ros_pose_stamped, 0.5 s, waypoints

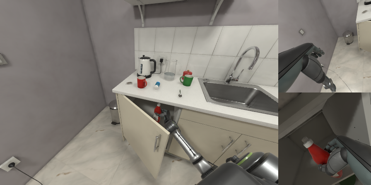R 668 -483 698, 88 25 -40, 26 -96 -1, 43, tips 19 25 148, 25 86 149, 4 86 149, -15 81 145, -33 102 130. L 440 404 1202, 0 0 -100, -100 0 0, 114, tips 18 13 147, 25 -124 148, 5 -124 149, -15 -125 145, -33 -123 122. Camera 135 -37 1345, 77 -35 -53, -41 -91 0
right_pose: {position: {x: 0.6681, y: -0.4833, z: 0.6984}, orientation: {x: -0.830, y: -0.109, z: -0.541, w: 0.077}}
right_gripper: {position: 0.0432}
right_thumb: {thumb_x: 0.0186, thumb_y: 0.0247, thumb_z: 0.1478}
right_index: {index_x: 0.0245, index_y: 0.0858, index_z: 0.1494}
right_middle: {middle_x: 0.0043, middle_y: 0.0857, middle_z: 0.1487}
right_ring: {ring_x: -0.0154, ring_y: 0.0810, ring_z: 0.1446}
right_little: {little_x: -0.0327, little_y: 0.1020, little_z: 0.1303}
left_pose: {position: {x: 0.4396, y: 0.4044, z: 1.2022}, orientation: {x: 0.707, y: -0.707, z: -0.001, w: 0.000}}
left_gripper: {position: 0.1142}
left_thumb: {thumb_x: 0.0179, thumb_y: 0.0126, thumb_z: 0.1470}
left_index: {index_x: 0.0251, index_y: -0.1241, index_z: 0.1484}
left_middle: {middle_x: 0.0048, middle_y: -0.1245, middle_z: 0.1491}
left_ring: {ring_x: -0.0149, ring_y: -0.1251, ring_z: 0.1447}
left_little: {little_x: -0.0334, little_y: -0.1230, little_z: 0.1224}

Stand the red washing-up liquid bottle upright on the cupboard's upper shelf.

right_pose: {position: {x: 0.7617, y: -0.5621, z: 0.6710}, orientation: {x: -0.835, y: 0.007, z: -0.550, w: -0.001}}
right_gripper: {position: 0.0285}
right_thumb: {thumb_x: 0.0216, thumb_y: 0.0637, thumb_z: 0.1348}
right_index: {index_x: 0.0241, index_y: 0.0606, index_z: 0.1424}
right_middle: {middle_x: 0.0049, middle_y: 0.0759, middle_z: 0.1458}
right_ring: {ring_x: -0.0139, ring_y: 0.0746, ring_z: 0.1430}
right_little: {little_x: -0.0327, little_y: 0.1010, little_z: 0.1303}
left_pose: {position: {x: 0.4391, y: 0.4045, z: 1.2022}, orientation: {x: 0.707, y: -0.707, z: 0.000, w: 0.000}}
